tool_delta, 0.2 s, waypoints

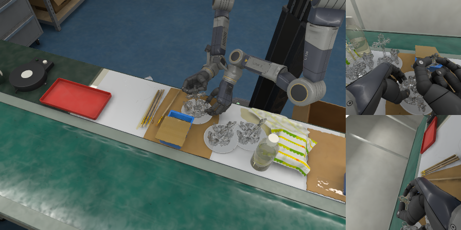R 81 800 699, 3 -21 -98, -98 20 -8, 8, tips 18 29 107, 18 61 108, 6 44 67, -10 42 59, -22 40 53. L 136 898 700, -60 80 -5, -9 0 100, 22, tips 15 -28 124, 21 -65 125, 4 -66 125, -13 -59 122, -28 -62 109. Camera 934, -1 81 59, 100 1 0

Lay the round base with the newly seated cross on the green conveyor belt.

R495490515497484489496t500502499i501495498m500500499r499500500l501500501 L500499499500500500486t499489497i499507498m500503499r500501499l500499500
